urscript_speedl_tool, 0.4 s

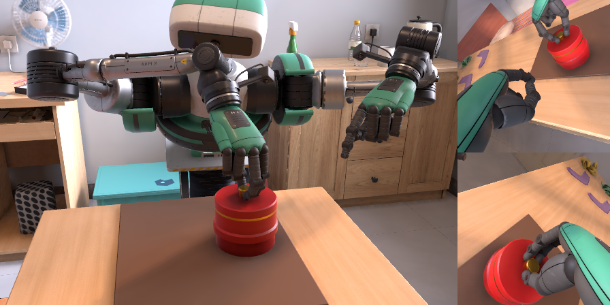R 31 324 681, 0 100 -1, 47 0 -88, 15, tips 15 30 124, 25 58 126, 5 62 125, -10 43 56, -22 42 51. L 252 284 753, -9 99 -11, 66 14 74, 0, tips 33 -78 95, 29 -110 121, 5 -40 64, -10 -37 59, -22 -37 54. Base. Camera 1194, 0 36 93, 100 0 0

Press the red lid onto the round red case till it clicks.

speedl(in_tool([0.001, 0.001, -0.020, 0.00, 0.00, 0.00]), a=5) # right
rq_move(255) # right
set_thumb([0.000, 0.000, 0.000]) # right
set_index([0.000, 0.000, 0.000]) # right
set_middle([0.000, 0.000, 0.000]) # right
set_ring([0.000, 0.000, 0.000]) # right
set_little([0.000, 0.000, 0.000]) # right
speedl(in_tool([0.000, 0.000, 0.000, 0.00, 0.00, 0.00]), a=5) # left
rq_move(255) # left
set_thumb([0.000, 0.000, 0.000]) # left
set_index([0.000, 0.000, 0.000]) # left
set_middle([0.000, 0.000, 0.000]) # left
set_ring([0.000, 0.000, 0.000]) # left
set_little([0.000, 0.000, 0.000]) # left
set_base([0.000, 0.000, 0.000])
